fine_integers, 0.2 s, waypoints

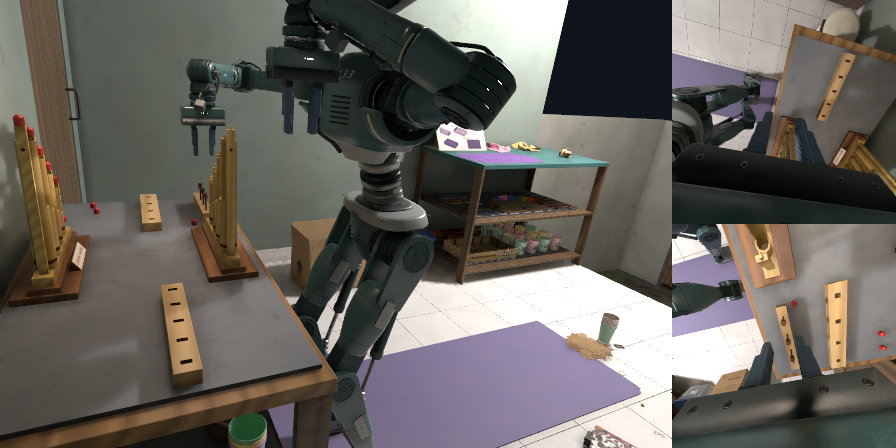R 403 -225 221, 0 -4 -100, 100 1 0, 31. L 316 315 365, 0 0 -100, 100 2 0, 31. Base. Camera 563 1011 456, -40 -85 -33, -91 40 8
40323,-22535,22069,21925,22177,-419,3124,31583,31537,36490,-21945,-22474,91,3140,0,0,0

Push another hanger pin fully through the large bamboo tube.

40322,-25848,19647,21103,21341,-2086,3124,31568,31530,36470,-21942,-22472,92,3140,-10,18,3
